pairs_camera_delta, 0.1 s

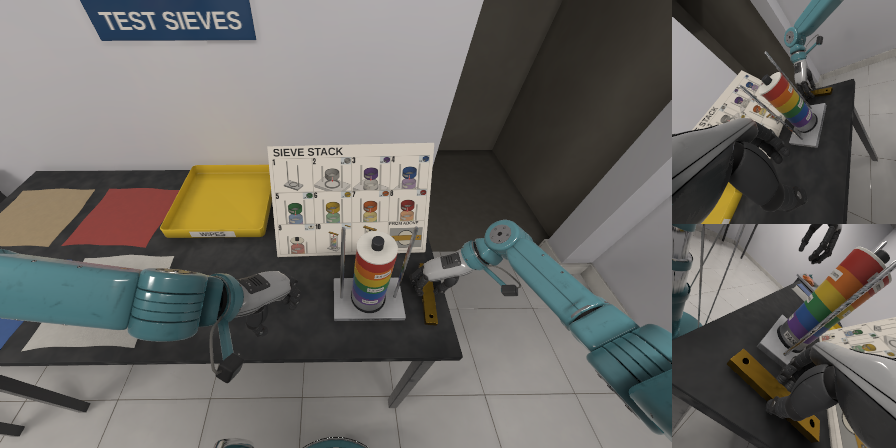R 233 165 712, -4 66 75, -100 -9 3, 22, tips 16 31 126, 22 69 126, 4 69 126. L -104 162 507, 0 67 74, -63 58 -52, 48, tips 15 -15 125, 21 -79 125, 4 -78 125. Base. Head 0 48. Camera 1447, 0 -67 -74

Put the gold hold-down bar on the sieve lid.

R: position x=+0 y=+0 z=+0 grip=-15 thumb thumb_x=+1 thumb_y=+26 thumb_z=-9 index index_x=-1 index_y=-15 index_z=-4 middle middle_x=+0 middle_y=-9 middle_z=-3 | L: position x=+0 y=+0 z=+0 grip=+1 thumb thumb_x=+0 thumb_y=+0 thumb_z=+0 index index_x=+0 index_y=-1 index_z=+0 middle middle_x=+0 middle_y=+0 middle_z=+0 | base forward=+0 left=+0 turn_left=+0.0
